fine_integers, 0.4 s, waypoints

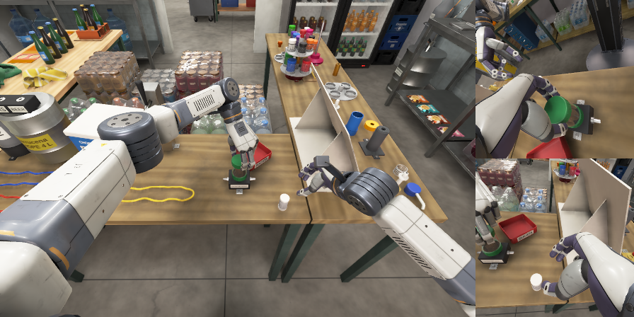R 530 -108 143, 9 49 -87, 98 -19 0, 46, tips 15 16 124, 24 77 125, 6 77 125, -10 40 66, -21 39 60. L 609 88 118, 0 1 -100, 71 70 0, 45, tips 15 -16 124, 24 -76 125, 7 -76 125, -10 -40 61, -21 -40 55. Base. Head 10 48. Camera 128 13 661, 67 11 -74, 17 -99 0
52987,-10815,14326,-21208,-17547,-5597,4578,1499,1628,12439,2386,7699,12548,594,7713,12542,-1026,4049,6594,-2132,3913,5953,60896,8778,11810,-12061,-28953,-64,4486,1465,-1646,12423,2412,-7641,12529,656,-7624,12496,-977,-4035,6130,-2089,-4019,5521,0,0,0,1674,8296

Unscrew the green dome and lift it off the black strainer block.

52963,-10790,14333,-21218,-17589,-5692,4531,1512,1629,12444,2383,7695,12550,597,7692,12494,-1039,3979,6657,-2062,3934,6006,60910,8860,11848,-1021,-31388,-66,2993,1574,-2505,12337,2282,-7173,12453,577,-7141,12422,-974,-4124,5765,-2119,-4096,5195,10,-66,-4,1645,8292
